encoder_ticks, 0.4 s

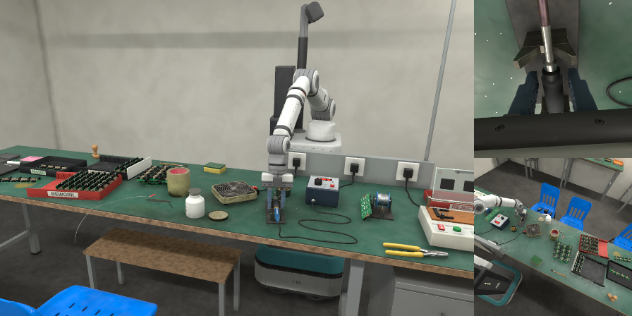R joints 101 60 69 7 39 -27, -63 -712 34, 3 -22 -97, 98 20 -1, 34. Torso joints 466. Base. Camera 101 -1837 569, -25 92 -30, 96 27 0
3198,2726,2839,2125,2490,1736,34,466,0,0,2048

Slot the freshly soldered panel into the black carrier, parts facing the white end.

3198,2683,2869,2123,2502,1739,34,466,0,0,2048
